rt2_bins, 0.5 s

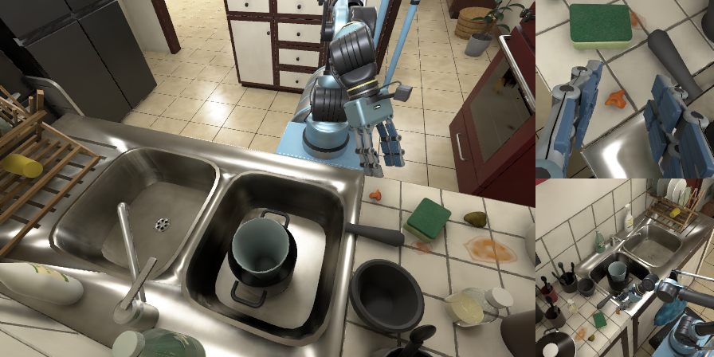R 628 169 947, 46 48 -75, 72 -69 1, 50. Camera 1053 63 1385, -56 -25 -79, -32 94 -7

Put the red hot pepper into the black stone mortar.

0 138 138 83 127 128 102 151
